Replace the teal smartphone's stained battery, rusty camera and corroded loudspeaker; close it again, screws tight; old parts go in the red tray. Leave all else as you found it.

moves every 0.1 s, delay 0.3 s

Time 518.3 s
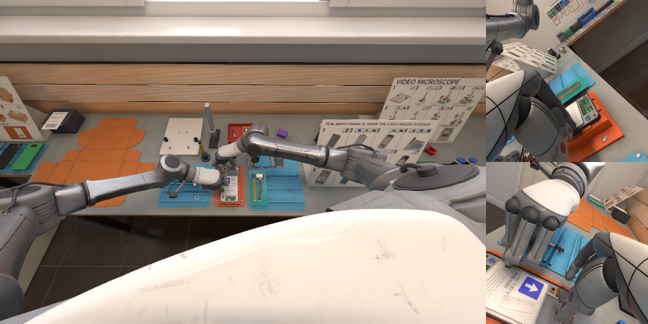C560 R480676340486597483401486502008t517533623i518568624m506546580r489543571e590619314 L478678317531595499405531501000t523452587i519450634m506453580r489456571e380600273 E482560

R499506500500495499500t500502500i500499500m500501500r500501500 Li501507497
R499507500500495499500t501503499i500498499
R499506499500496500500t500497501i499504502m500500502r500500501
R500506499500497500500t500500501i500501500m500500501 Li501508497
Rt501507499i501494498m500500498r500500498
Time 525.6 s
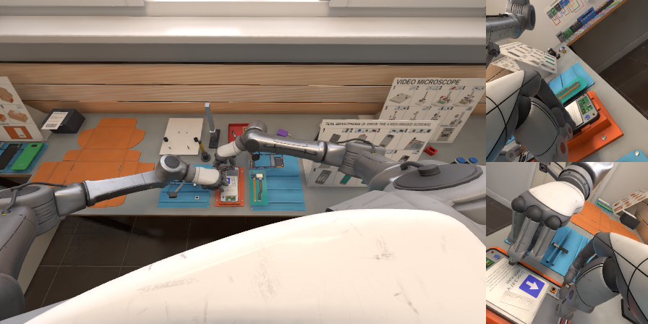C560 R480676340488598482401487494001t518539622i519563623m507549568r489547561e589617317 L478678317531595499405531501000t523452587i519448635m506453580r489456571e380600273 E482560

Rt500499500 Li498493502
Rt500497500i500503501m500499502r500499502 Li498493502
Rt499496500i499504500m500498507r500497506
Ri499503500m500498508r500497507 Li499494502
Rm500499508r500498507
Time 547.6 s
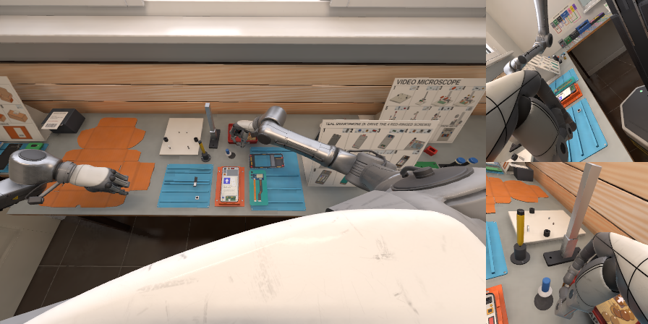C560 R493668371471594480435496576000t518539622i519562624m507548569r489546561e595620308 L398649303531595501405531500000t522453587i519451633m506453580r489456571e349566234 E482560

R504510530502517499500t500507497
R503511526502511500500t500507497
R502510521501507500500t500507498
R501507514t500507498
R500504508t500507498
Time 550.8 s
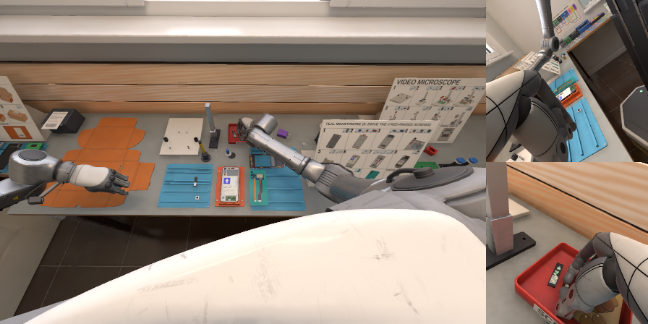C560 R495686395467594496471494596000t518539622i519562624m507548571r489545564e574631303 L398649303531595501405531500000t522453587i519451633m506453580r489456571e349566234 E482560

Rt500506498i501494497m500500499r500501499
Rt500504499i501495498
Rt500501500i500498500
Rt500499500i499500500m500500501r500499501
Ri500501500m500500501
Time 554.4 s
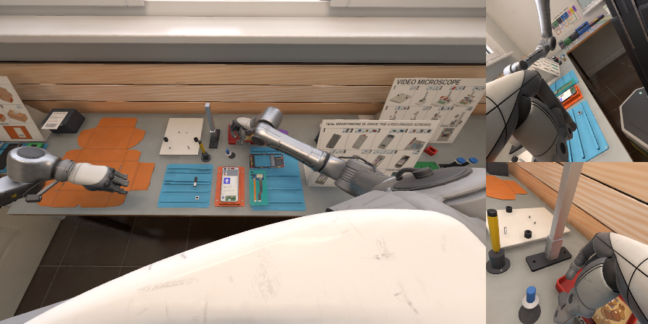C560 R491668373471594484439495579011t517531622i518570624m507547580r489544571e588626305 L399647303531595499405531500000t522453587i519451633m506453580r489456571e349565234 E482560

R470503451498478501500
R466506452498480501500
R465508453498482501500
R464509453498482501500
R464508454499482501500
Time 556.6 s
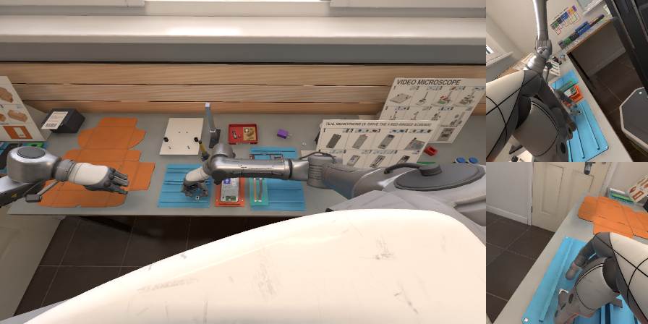C560 R452682311494592462400495502011t517531622i518570624m507547580r489544571e565627313 L399647303531595499405531500000t522453587i519451633m506453580r489456571e349565234 E482560

R502506499m500500501r500500501
R501505499t500508498i501492497m500500499r500500499
R501504499t500500501i500499501m499500500r500500499
Rt500503499i501497499
Rt499497501i499504502m500500501r500500501
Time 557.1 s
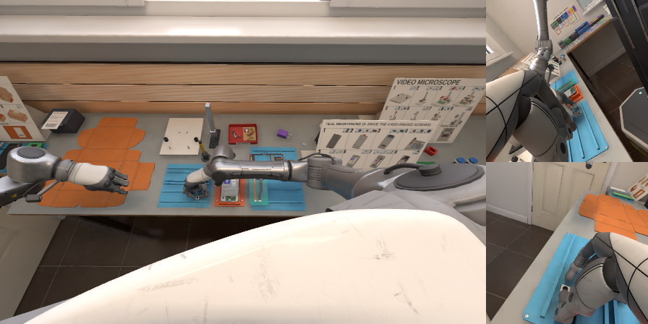C560 R452685311494592462400495502007t517534622i518568623m507547580r489544572e565628312 L399647303531595499405531500000t522453587i519451633m506453580r489456571e349565234 E482560

hold
hold
R501500500t500499501
hold
hold
hold
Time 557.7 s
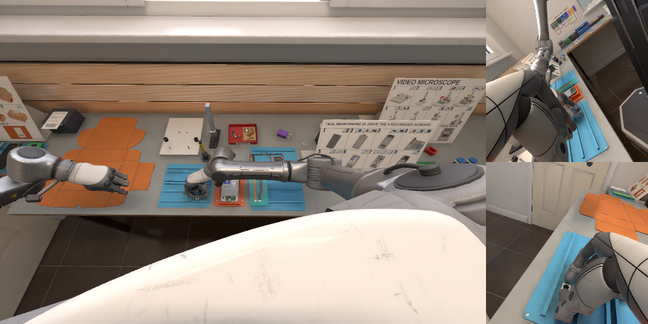C560 R452686311494592462400495502005t517536622i518566624m507547580r489544571e565628311 L399647303531595499405531500000t522453587i519451633m506453580r489456571e349565234 E482560

hold
hold
R501500499
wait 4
R501500499
R501501499
hold
hold
hold
Rt500503500i500497500
Rt501504500i501495500
hold
Rt501504500i501495500
Rt500499500i500499500
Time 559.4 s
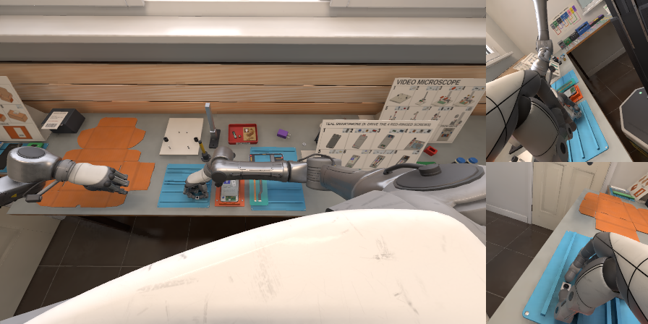C560 R452686311494593462400495502004t517536622i518565624m507547580r489544571e564628311 L399647303531595499405531500000t522453587i519451633m506453580r489456571e349565234 E482560

Rt500503499i500497498r500500499
Rt500505498i500496497m500500497r500500497
hold
R501501500i501496498m500500496r500500497
Rt501506498i501495498m500500497r500500497
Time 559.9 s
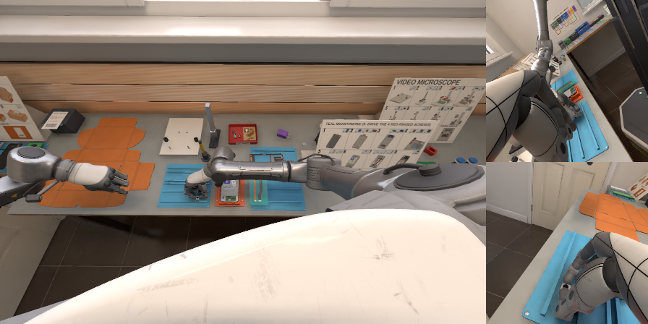C560 R452686311494593462400495502001t517537622i519562624m507547580r489544571e564628311 L399647303531595499405531500000t522453587i519451633m506453580r489456571e349565234 E482560

Rt501507498i501494498m500500497r500500497
Rt501508498m500500497r500500497
hold
Rt501508498i501494497m500500497r500501497
hold
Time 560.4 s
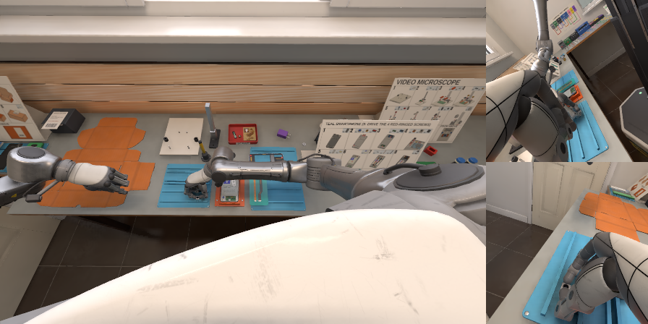C560 R452687311494592462400495502000t518537622i519561623m507547574r489544566e564628312 L399647303531595499405531500000t522453587i519451633m506453580r489456571e349565234 E482560

Rt501508498m500500497r500501497
hold
Rt501508497m500501498r500501498
hold
hold
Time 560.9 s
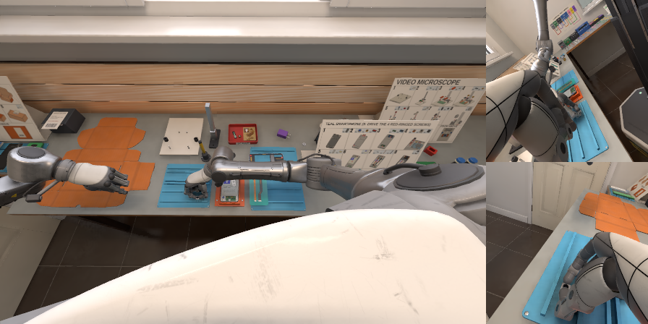C560 R452686311494592462400495502000t518538622i519561623m507547570r489545561e564628312 L399647303531595499405531500000t522453587i519451633m506453580r489456571e349565234 E482560

R501499499t501508497m500501499r499501500
hold
R501498499t501507498i501494498r500501500
R501496500t500504499i500497499
R501493500t500503499m500499502r500499502
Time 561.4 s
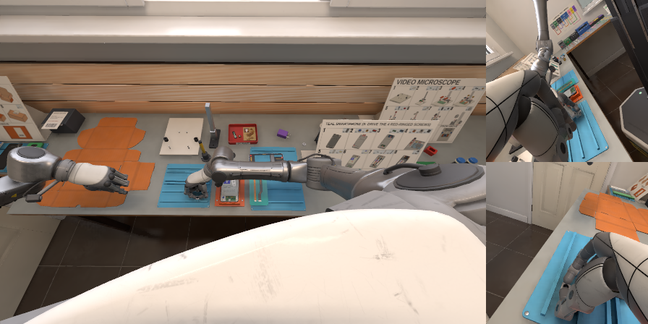C560 R452686311494592462400495502001t518538622i519562623m507549568r489546560e564628311 L399647303531595499405531500000t522453587i519451633m506453580r489456571e349565234 E482560

R501491499t500502499m500499503
R501492499r500499503
R501493500m500500502
R501494500
R501495499
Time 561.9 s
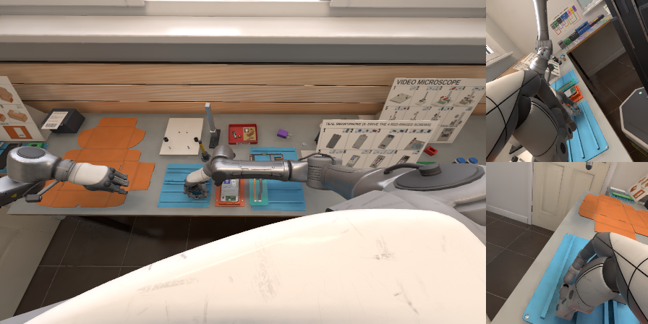C560 R452684311494593462400495502000t518538622i519562624m507548570r489546562e565628312 L399647303531595499405531500000t522453587i519451633m506453580r489456571e349565234 E482560

hold
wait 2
R501498500
R501495500
R503492501
R505491503
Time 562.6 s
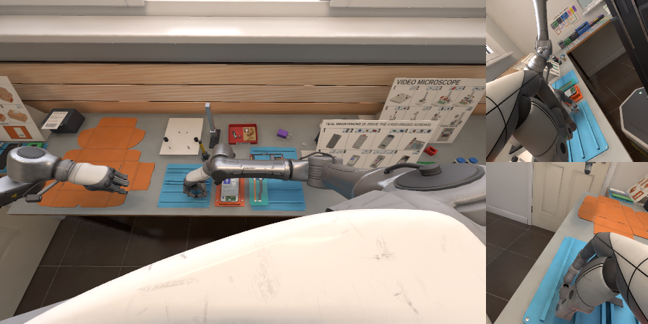C560 R452682311494592462400495502000t518538622i519562624m507548571r489546564e565627312 L399647303531595499405531500000t522453587i519451633m506453580r489456571e349565234 E482560

R508489506500500499500
R512488510
R517489516500500500500
R522491521
R526493525
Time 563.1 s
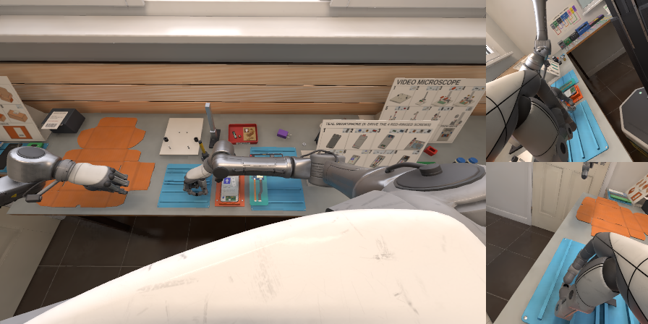C560 R453678312495593463400495502000t518538622i519562624m507548571r489546564e567626314 L399647303531595499405531500000t522453587i519451633m506453580r489456571e349565234 E482560

R529494527
R531495529
R530496529
R527499526
R524501523
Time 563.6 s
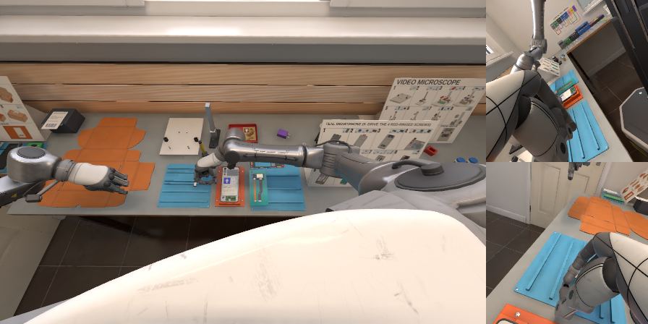C560 R466674325494593463400495502000t518538622i519562624m507548571r489546564e579618320 L399647303531595499405531500000t522453587i519451633m506453580r489456571e349565234 E482560

R520503518
R515504514500499500500
R510506508
R506506504
R503505501
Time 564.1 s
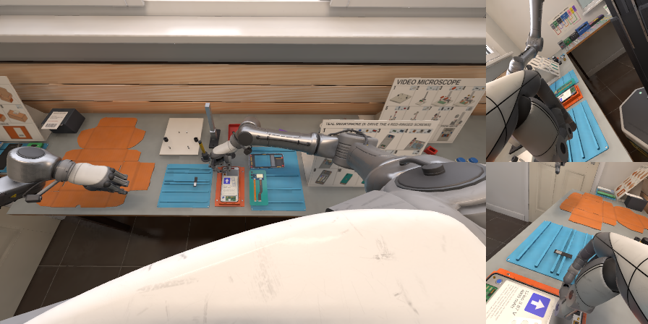C560 R478674338494593463400495502000t518539621i519562624m507548571r489546564e585613323 L399647303531595499405531500000t522453587i519451633m506453580r489456571e349565234 E482560

R502503500
R501502499t499502500i501496498m500500501
hold
hold
Rt499503499
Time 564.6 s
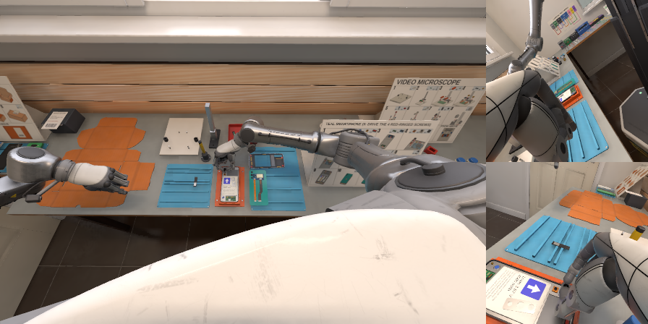C560 R480677340495593463400495502000t518538621i519562624m507548571r489546564e585613323 L399647303531595499405531500000t522453587i519451633m506453580r489456571e349565234 E482560

hold
hold
R501500500
R501502500499499500500
R500503499
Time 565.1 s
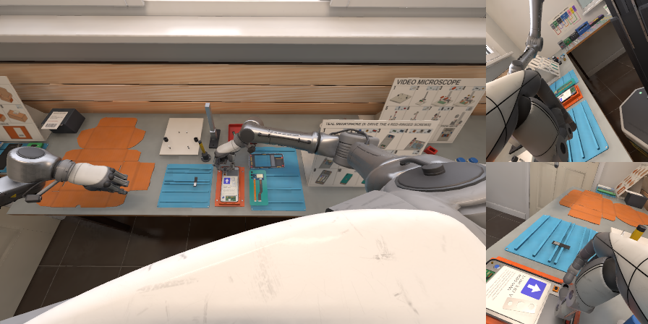C560 R480677340495593463400495502000t518538622i519561624m507548572r489546564e585613323 L399647303531595499405531500000t522453587i519451633m506453580r489456571e349565234 E482560

R500504499
R501504500500499500500
hold
R501501499
R501500499
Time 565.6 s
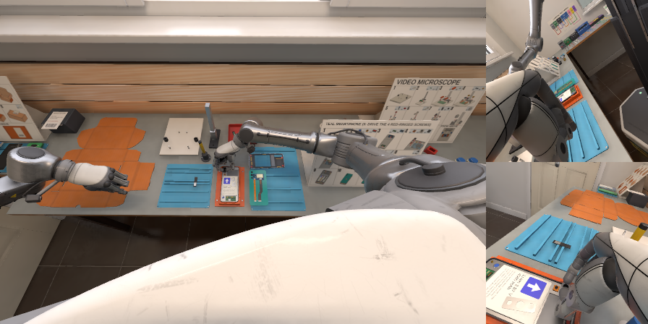C560 R480679340495592462400495501000t518538622i519562624m507548572r489546564e583613323 L399647303531595499405531500000t522453587i519451633m506453580r489456571e349565234 E482560

hold
hold
R502500500500500501500
hold
R501501499
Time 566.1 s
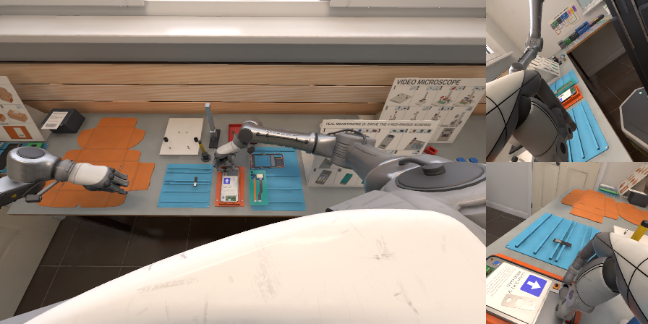C560 R480680340496592461400495500000t518538622i519562624m507548572r489546564e583613323 L399647303531595499405531500000t522453587i519451633m506453580r489456571e349565234 E482560

R501501499500501500500
hold
hold
hold
Rt500502499i500498499
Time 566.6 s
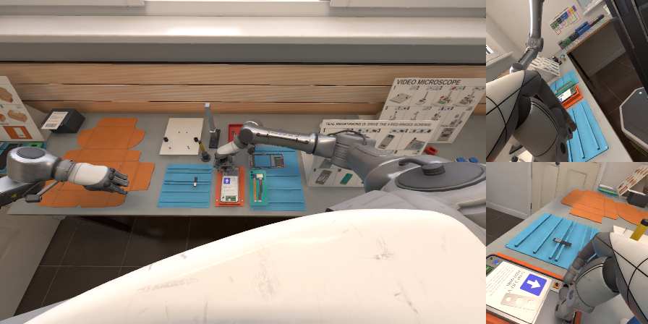C560 R480680340495592461400494501000t518538622i519562624m507548572r489546564e583614323 L399647303531595499405531500000t522453587i519451633m506453580r489456571e349565234 E482560

Rt500499500i500499500
Ri500501500
Rt500499500
hold
Ri500501500
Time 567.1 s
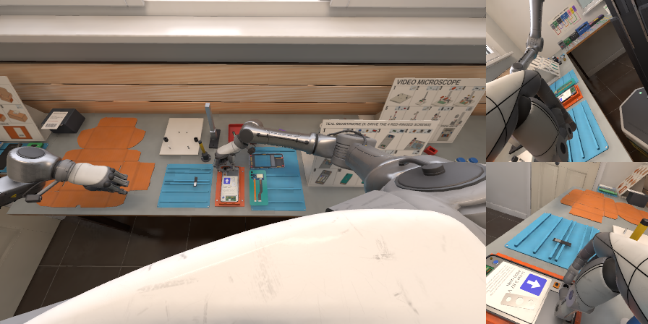C560 R480680340495592461400494501001t518538622i519562624m507548572r489546564e583614323 L399647303531595499405531500000t522453587i519451633m506453580r489456571e349565234 E482560

Rt500501500
Ri500501500
hold
Ri500501501
R501498499t499497500i499504501
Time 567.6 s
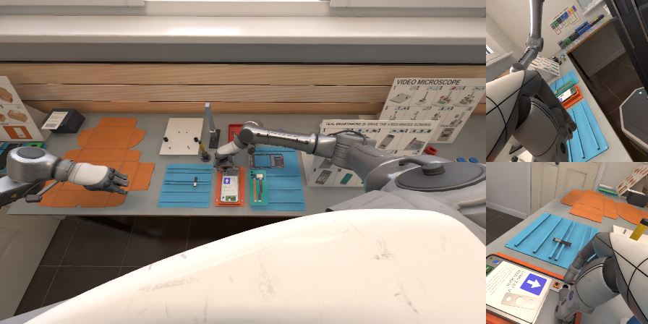C560 R480680340495592461400495501001t518537622i519562623m507548572r489546564e583614323 L399647303531595499405531500000t522453587i519451633m506453580r489456571e349565234 E482560

R501496499t499495500i498508500m500500502r500499502
R502494499i498509500m500499505r500498505
R503490499i499504500m500499506r500499505
R507487497502500500500i500499500m500500505r500499505 L503499500
R514486495503500500500 L506500502
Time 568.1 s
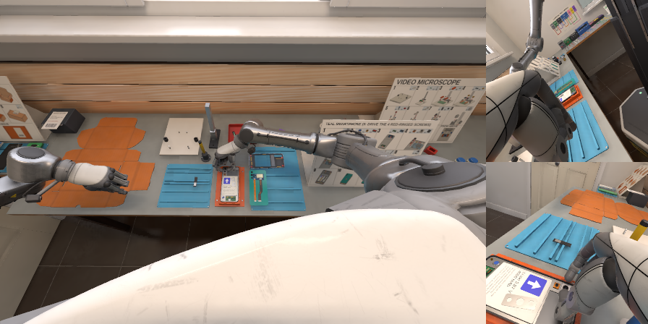C560 R480679340495592461400495501009t517534622i518570624m507547575r489544566e584613323 L399647303531595499405531500000t522453587i519451633m506453580r489456571e349565234 E482560

R522486491504500499500 L513502505
R530488489506500498500r500500501 L523505510
R536491486507500498500m500500501 L533508515
R539493485507500498500 L541510520
R538493486507500498500 L546511523
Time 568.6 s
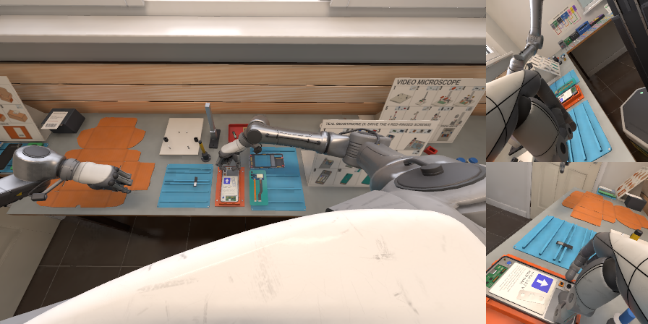C560 R489673337496595468400496500009t517533622i518569624m507547579r489543571e595610321 L404648305531595499405531500000t522453587i519451633m506453580r489456571e350567237 E482560

R533494488506499498500 L548511525
R525496490505499499500 L548512525
R517497493503500499500 L548513524
R510498495 L548512524
R504499497 L548512524
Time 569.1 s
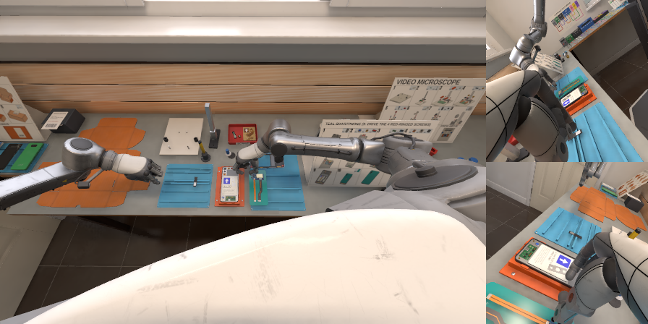C560 R505670332499598479400499500009t517533622i518569624m507547580r489543571e609605313 L424654316531595499405531500000t522453587i519451633m506453580r489456571e354575249 E482560

L548512524
L548512524
L547512523502499500500
L546512522
L543513519
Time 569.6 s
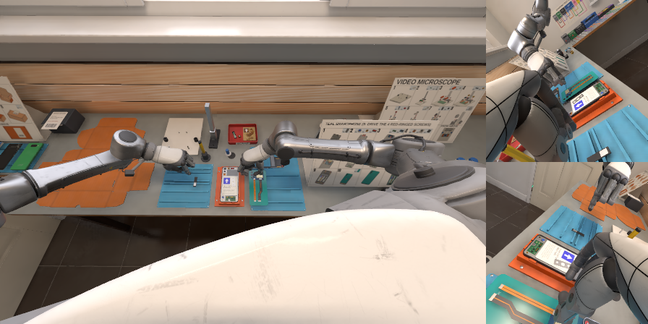C560 R509669330500598481400500500009t517533622i518569624m507547580r489543571e614603310 L451662331531595499405531500000t522453587i519451633m506453580r489456571e370587270 E482560

L539514514
L532516509
L524517504
L515516501
L508513499
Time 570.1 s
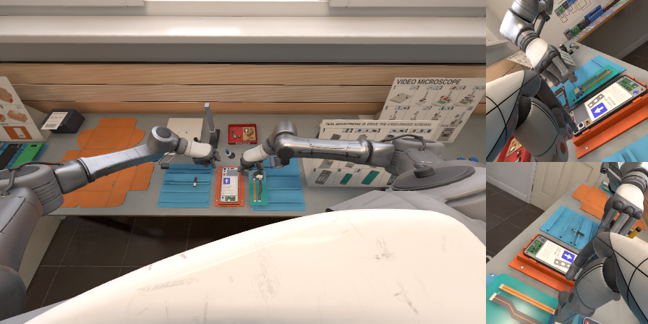C560 R508669330500598481400500500009t517533622i518569624m507547580r489543571e613603310 L473669340531595500405531500000t522453587i519451633m506453580r489456571e385595282 E482560

L504509498
L501506498
L500503499
hold
hold
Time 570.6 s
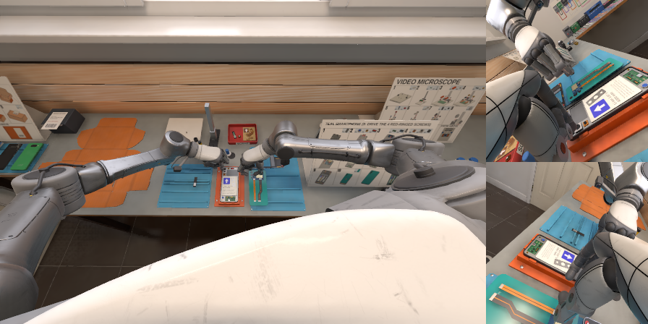C560 R508669330500598481400500500009t517533622i518569624m507547580r489543571e613603310 L478676341531595500405531500000t522453587i519451633m506453580r489456571e391600283 E482560

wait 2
L499499499
R499499499 L498499498
hold
L498499499
L499499499
hold
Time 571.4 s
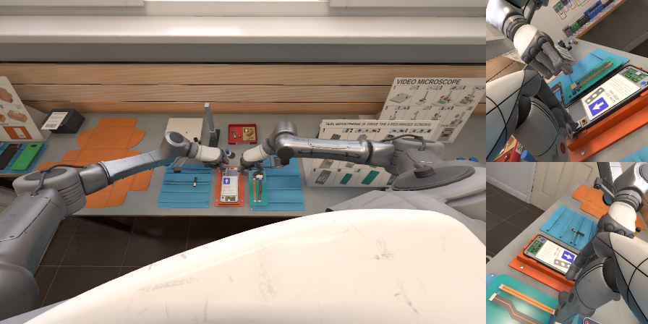C560 R508669330499598481400499500009t517533622i518569624m507547580r489543571e613603310 L477676341531595500405531500000t522453587i519451633m506453580r489456571e391600283 E482560

hold
L500502499
L500504499
L500505499
L500504499
L500505499i499495502
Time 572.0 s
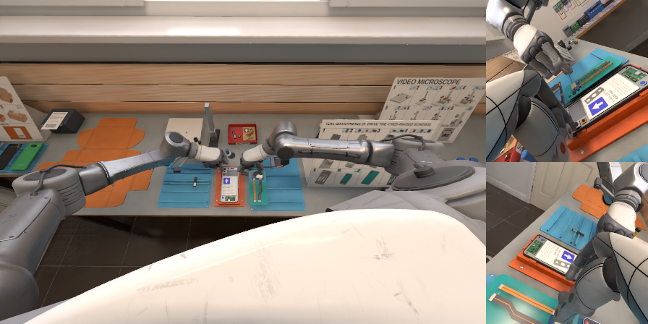C560 R508669330499598481400499500009t517533622i518569624m507547580r489543571e613603311 L477677341531595500405531500000t522453587i519451633m506453580r489456571e391601283 E482560

L500506499i499494502
L500507499i499496501
L500508498
L500508498500500501500i499496501
Li499492503
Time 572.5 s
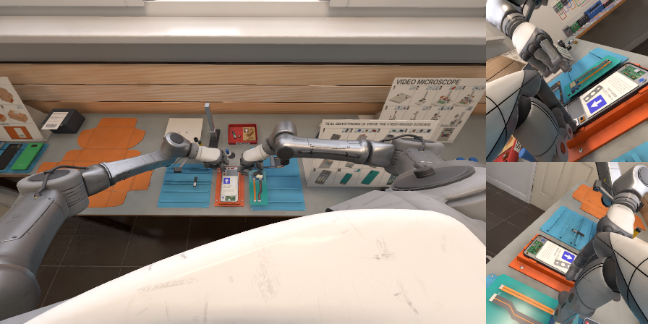C560 R508669331500598481400500500009t517533622i518569624m507547580r489543571e613604311 L477678341531595500405531500000t522453587i519451634m506453580r489456571e392601284 E482560

hold
Li499494502
Li499494502
L501509498i499493502
L501510498
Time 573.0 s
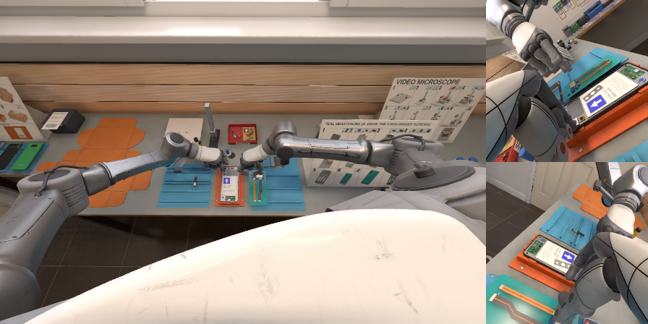C560 R508669331500598481400500500009t517533622i518569624m507547580r489543571e613604311 L477678342531595500405531500000t522453587i519450634m506453580r489456571e392601284 E482560

L501511498
hold
Li498492502
hold
hold
Li498491503
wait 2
Li498490503
Li498489503
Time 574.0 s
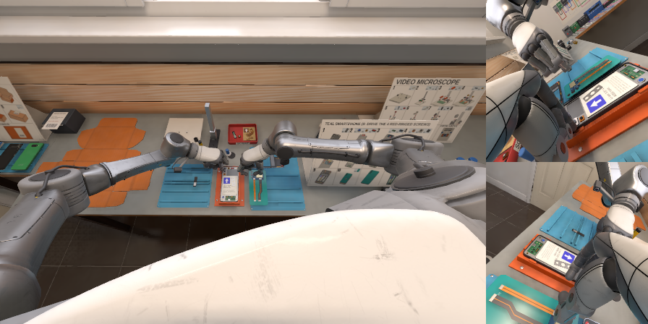C560 R508669331500598481400500500009t517533622i518569624m507547580r489543571e613604312 L477678342531595500405531500000t522453587i519451634m506453580r489456571e392601284 E482560

hold
L501512499i498489503
R500500500 L501513499i498489503
Li498489503
L502514498
Li498489503
Li498488503
hold
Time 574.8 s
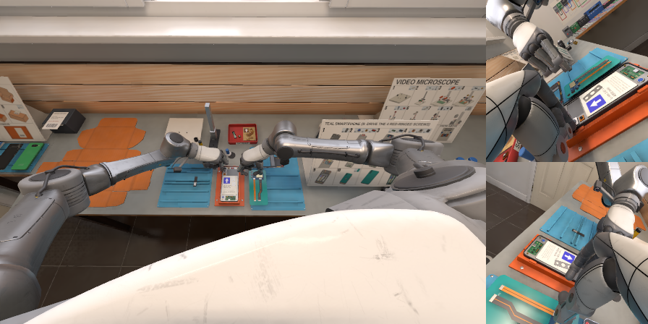C560 R508669331500598481400500500009t517533622i518569624m507547580r489543571e613604312 L477678342531595500405531500000t523452587i519450634m506453580r489456571e392601284 E482560

hold
Li497487503
hold
Li497486503
L502513499
L501500500500500500500i497485503
L501504499
L504509499501500501500
R500499498501500500500 L505508497
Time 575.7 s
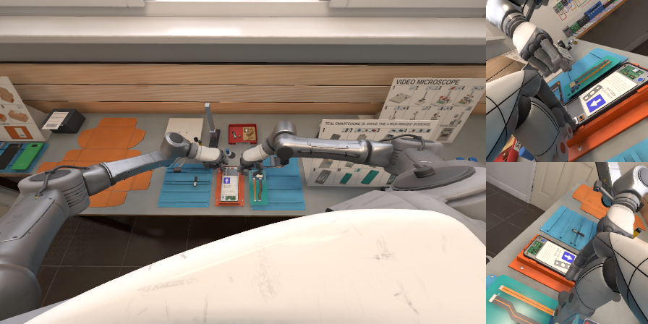C560 R508669331500598481400500500009t517533622i518569624m507547580r489543571e613604312 L477678342531595500405531500000t523452587i519449634m506453580r489456571e392601284 E482560

L505505497
L506504497i497485503
L507504497
L506503497
R501499499 Li497484503
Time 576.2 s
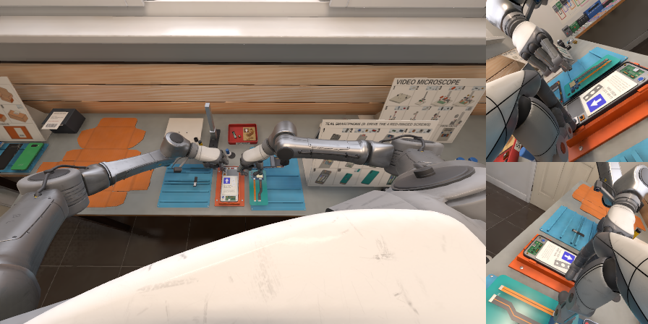C560 R508669330500598481400500500009t517533622i518569624m507547580r489543571e614604311 L477678342531595500405531500000t523452587i519449634m506453580r489456571e392601284 E482560

L505504497
hold
hold
L505501497
L505499497
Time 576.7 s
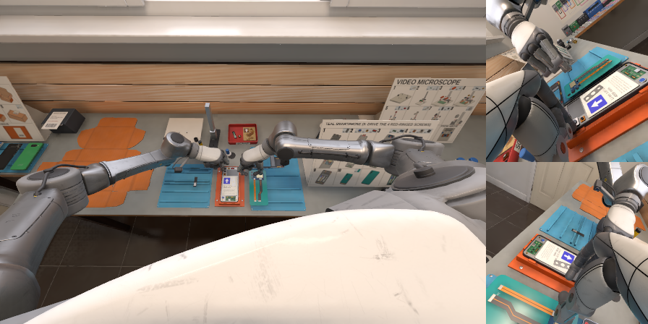C560 R508669330500598481400500500009t517533622i518569624m507547580r489543571e614604311 L478678341530595500405530500000t522452587i519451633m506453580r489456571e392601284 E482560

L504496497500500500500
L504494497
hold
hold
hold
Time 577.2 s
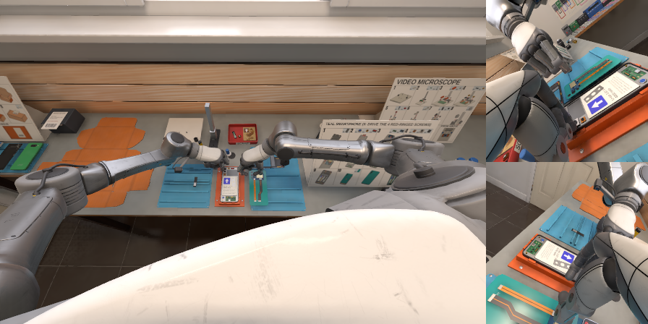C560 R508669330500598481400500500009t517533622i518569624m507547580r489543571e614604310 L478677341530595500405530500000t522452587i519451634m506453580r489456571e392600284 E482560

hold
L504501498
L504502498
L503502498
L503502498
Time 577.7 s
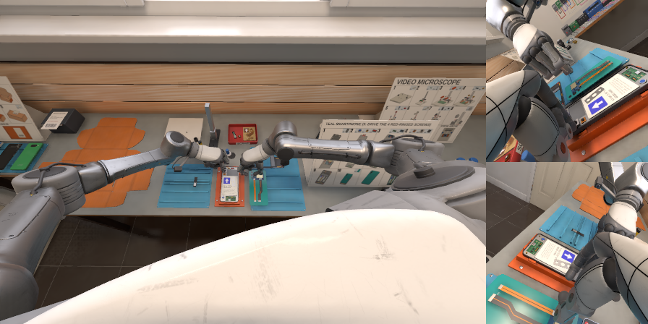C560 R508669330500598481400500500009t517533622i518569624m507547580r489543571e614604310 L478676341530595501405530500000t522452587i519451634m506453580r489456571e391599284 E482560

L502501498
hold
L502500498
Li497484503
hold
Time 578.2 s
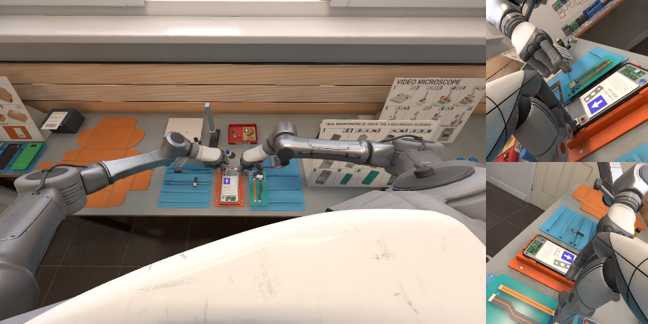C560 R508669330500598481400500500009t517533622i518569624m507547580r489543571e614604310 L477677341530595500405530500000t522452587i519450634m506453580r489456571e391600284 E482560

hold
hold
L502500498
L501499498
L501499498
hold
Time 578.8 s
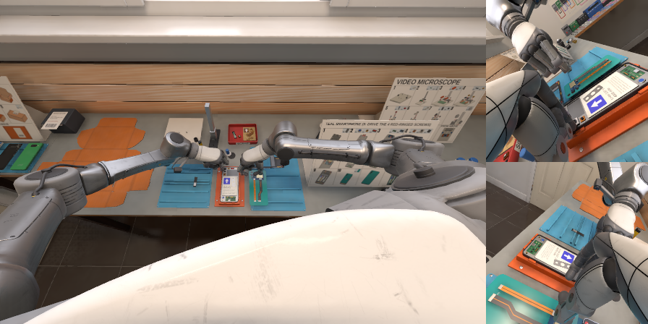C560 R508669330500598481400500500009t517533622i518569624m507547580r489543571e614604310 L477677341530595500405530500000t523452587i519449634m506453580r489456571e391600283 E482560

hold
L501500498
L500500498
L499499498
L499499499i498487502
L498499499
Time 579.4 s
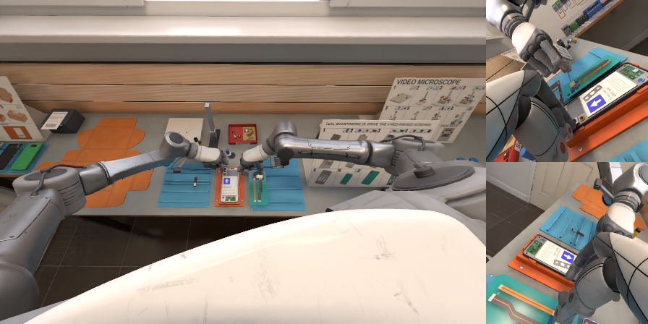C560 R508669330500598481400500500009t517533622i518569624m507547580r489543571e614604310 L476677341530595500405530500000t523452587i518448635m506453580r489456571e391600283 E482560

L498499499
hold
hold
Li499492501
hold
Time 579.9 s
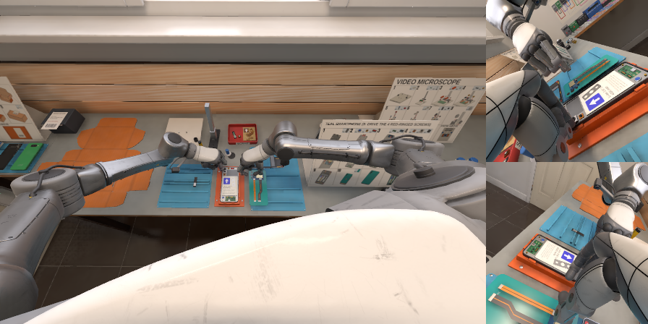C560 R508669330500598481400500500009t517533622i518569624m507547580r489543571e613604310 L475677341530595500405530500000t523452587i518443636m506453580r489456571e390600283 E482560

Li499493501
L499499499i499494501
L498499499
L497498499i499495501
L497497499i500501500
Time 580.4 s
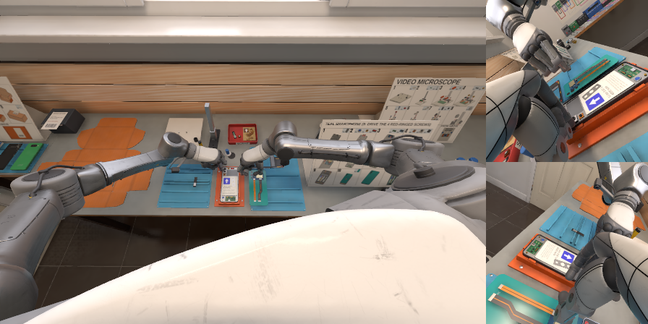C560 R508669330500598481400500500009t517533622i518569624m507547580r489543571e613604310 L475677341530595500405530500000t523452587i518443636m506453580r489456571e390600283 E482560

L498495499i501505499
L499494499i501505499
L500493499
L500494498i500502499
hold
